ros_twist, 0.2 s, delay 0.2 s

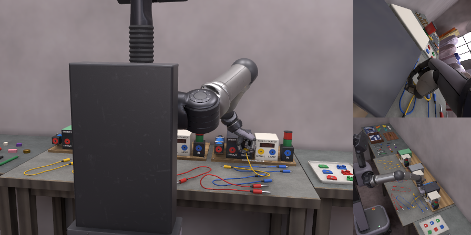R 548 -316 46, -2 0 -100, 1 -100 0, 0, tips 13 31 91, 16 44 93, 5 38 53, -9 37 47. Base. Camera -902 -233 469, 97 14 -19, 14 -99 1

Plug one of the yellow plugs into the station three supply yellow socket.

twist: {linear: {x: -0.019, y: 0.010, z: 0.084}, angular: {x: 0.10, y: 0.01, z: 0.67}}
gripper: {position: 0.005}
thumb: {thumb_x: -0.002, thumb_y: -0.061, thumb_z: 0.023}
index: {index_x: -0.008, index_y: 0.074, index_z: 0.027}
middle: {middle_x: 0.000, middle_y: 0.004, middle_z: 0.025}
ring: {ring_x: 0.000, ring_y: -0.003, ring_z: 0.019}
cmd_vel: {linear: {x: 0.000, y: 0.000}, angular: {z: 0.00}}
